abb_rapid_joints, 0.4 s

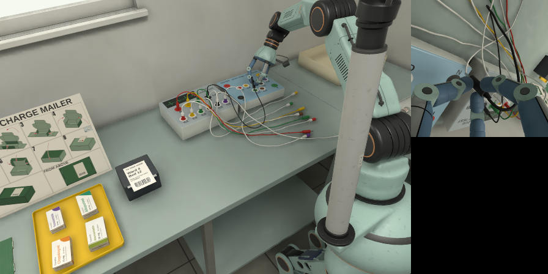R joints 17 41 68 33 83 -122, 549 -33 148, -12 57 -81, -5 81 58, 11, tips 0 -18 146, 12 3 145, -11 2 144. Torso joints 269. Base. Camera -297 667 785, 67 -35 -65, -51 -86 -6
MoveAbsJ [16.7,41.4,68.5,33.4,83.1,-122.1], vmax, fine, tool0;
g_MoveTo 11.2;
Set_thumb [0.0,-17.6,146.5];
Set_index [11.8,2.9,144.6];
Set_middle [-10.8,2.5,144.4];
Set_torso [269.0];
Set_base [0.0,0.0,0.0];

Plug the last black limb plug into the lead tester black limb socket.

MoveAbsJ [16.0,55.8,50.1,42.5,91.7,-121.7], vmax, fine, tool0;
g_MoveTo 0.0;
Set_thumb [0.0,-17.4,146.3];
Set_index [-1.2,2.5,138.6];
Set_middle [2.8,1.0,138.2];
Set_base [0.0,0.1,0.0];
